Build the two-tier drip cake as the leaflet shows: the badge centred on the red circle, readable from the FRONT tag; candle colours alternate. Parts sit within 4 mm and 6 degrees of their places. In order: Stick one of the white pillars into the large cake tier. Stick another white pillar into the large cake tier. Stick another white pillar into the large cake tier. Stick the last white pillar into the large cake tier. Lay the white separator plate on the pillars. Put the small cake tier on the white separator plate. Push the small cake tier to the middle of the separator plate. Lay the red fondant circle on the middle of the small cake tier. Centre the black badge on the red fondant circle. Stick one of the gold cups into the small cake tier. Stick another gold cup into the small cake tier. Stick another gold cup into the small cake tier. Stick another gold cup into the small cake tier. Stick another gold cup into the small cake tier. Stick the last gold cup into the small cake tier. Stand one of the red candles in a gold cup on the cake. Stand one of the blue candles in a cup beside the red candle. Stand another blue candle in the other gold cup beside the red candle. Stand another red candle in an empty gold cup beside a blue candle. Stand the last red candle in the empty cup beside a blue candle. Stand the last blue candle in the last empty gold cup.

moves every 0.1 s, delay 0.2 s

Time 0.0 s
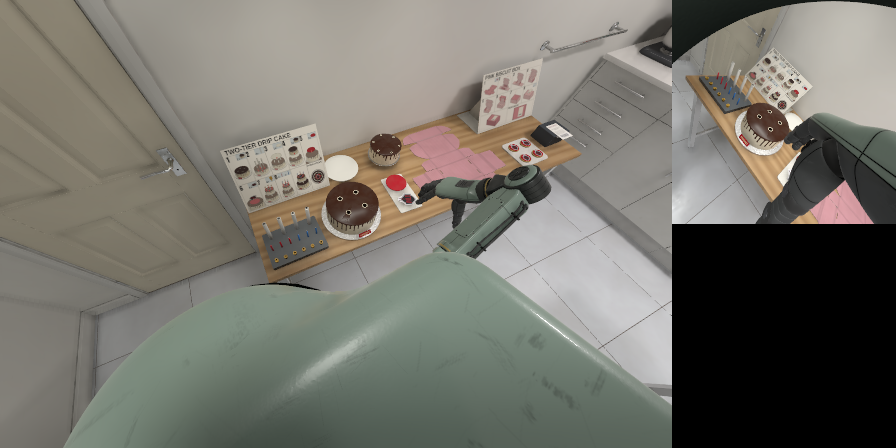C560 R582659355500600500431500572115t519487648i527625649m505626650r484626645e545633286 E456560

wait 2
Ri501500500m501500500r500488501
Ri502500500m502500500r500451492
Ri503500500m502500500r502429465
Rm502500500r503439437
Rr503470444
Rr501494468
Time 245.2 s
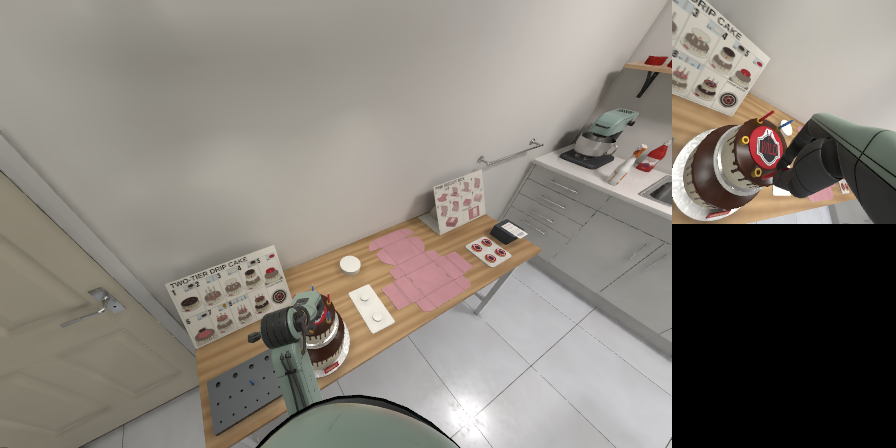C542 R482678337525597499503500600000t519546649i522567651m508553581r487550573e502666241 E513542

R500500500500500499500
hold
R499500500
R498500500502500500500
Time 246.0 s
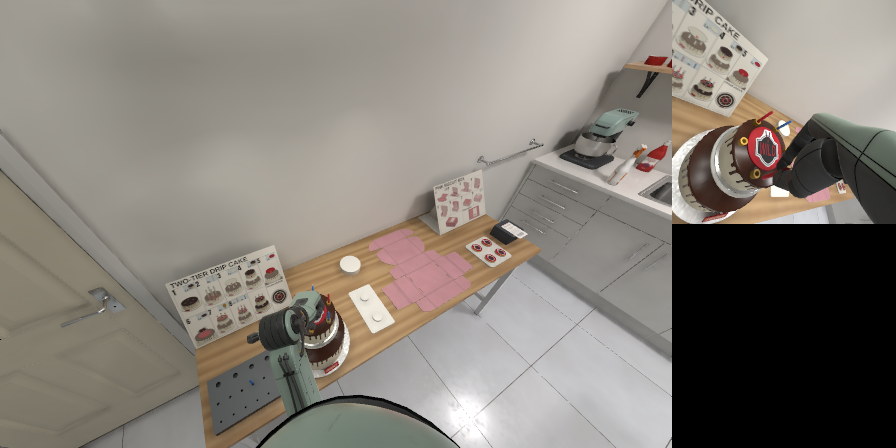C542 R481678337527596503503496600000t519546649i522567651m508553581r487550573e503666239 E513542

R496502500504500500500
R498504500
R500506500
R500508500
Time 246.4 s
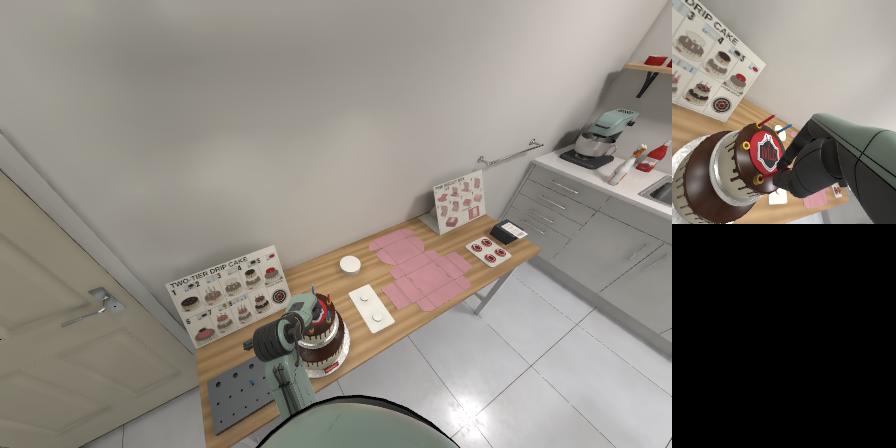C542 R479680338527596509503490599000t519546649i522567651m508553581r487550573e505666236 E513542

R500508500
R500505500
R500502500
hold
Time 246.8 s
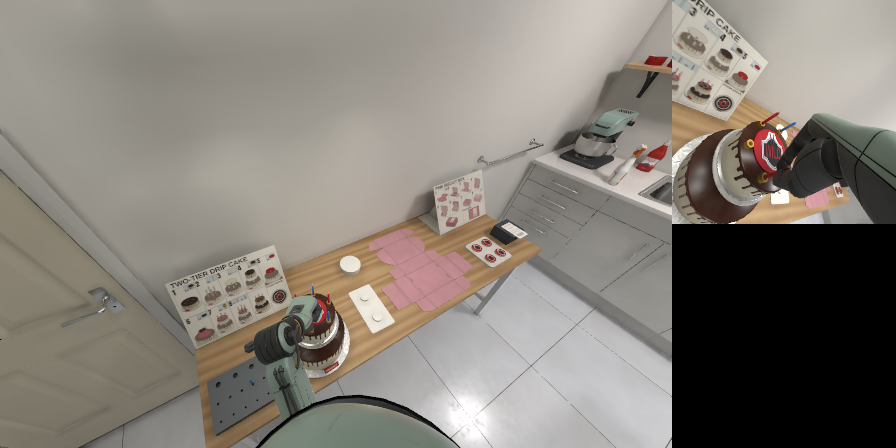C542 R479683338527596509503490599000t519546649i522567651m508553581r487550573e506666235 E513542

hold
Rt501505499i500496499
Rt500502500i500499500
Rt500499500i500501500
hold
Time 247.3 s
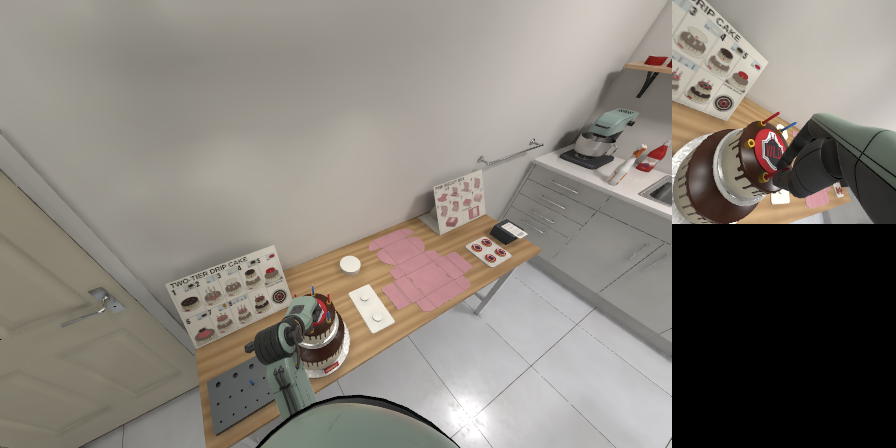C542 R479683338527596509503490599000t519546649i522567651m508553581r487550573e506666234 E513542

Rt500499500
Rt500499500i500501500
Rt500497500i499503500
Rt500493499i499506499m500500502r500499502
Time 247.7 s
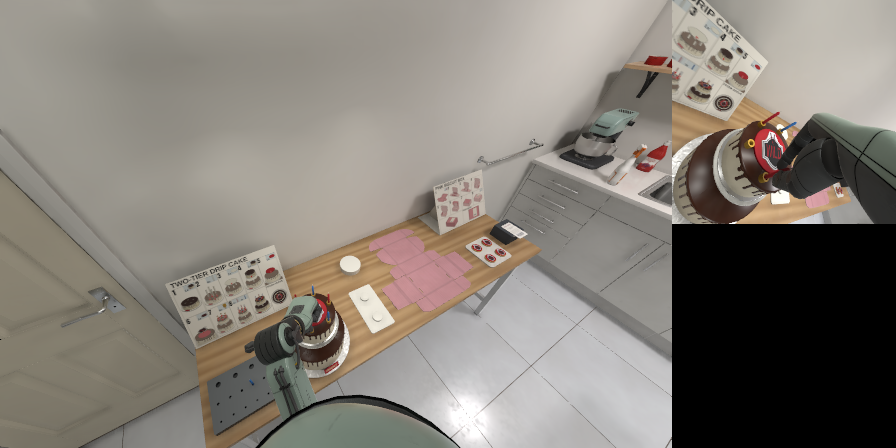C542 R479683338527596509503490599000t519544649i522568651m508553581r487550573e506666234 E513542

Rt500491499i499509499m500499504r500499504
Rt500491500i499509500m500498505r500499505
Rm500499504r500500504
Rm500500503r500500503
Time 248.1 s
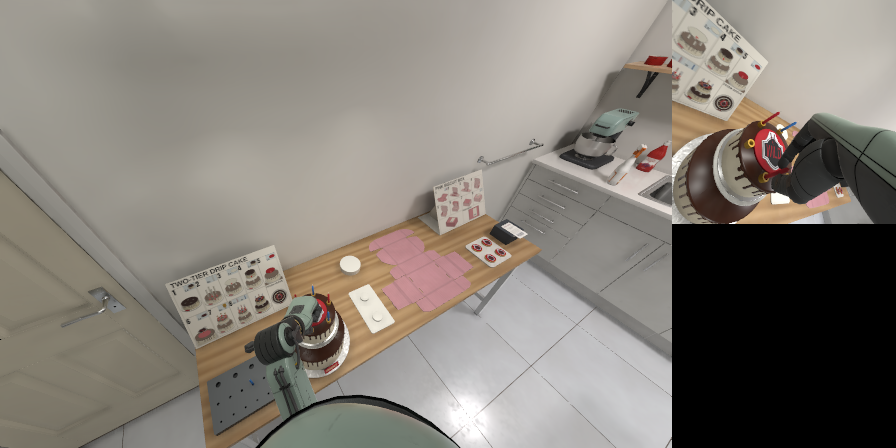C542 R479683338527596509503490599008t519537649i521575650m508552584r487549575e506666234 E513542

Rm500501502
Rm500501502
Rm500501502
hold
R500499500
R500496500
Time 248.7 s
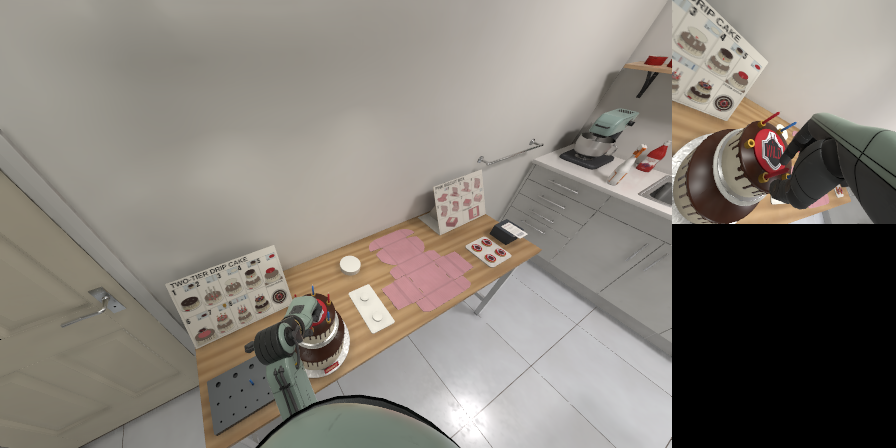C542 R479683338527596509503490599014t519532649i520580650m508553589r487549579e506666234 E513542

R500492500
R500484500
R498477499500499500500
R485476494499496500500
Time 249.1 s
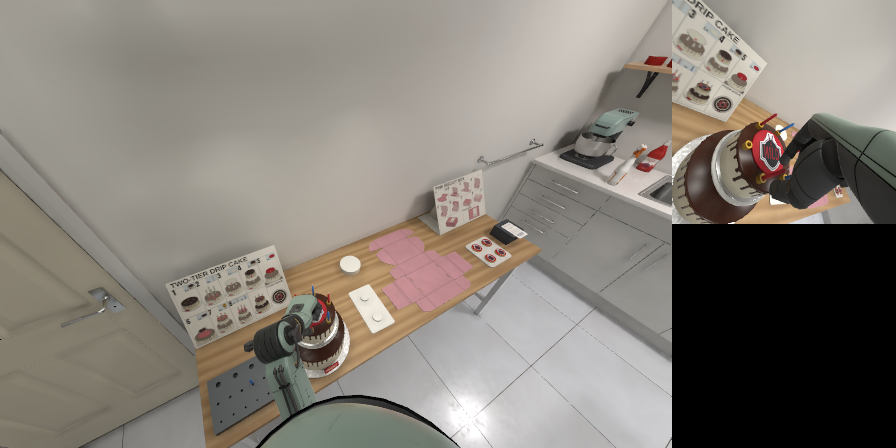C542 R479679338527596509503490599015t519532649i520580650m508553589r487549579e505666236 E513542

R470482488498492499500
R460503483497489499500
R456526481496488499500
R457538481497488500500
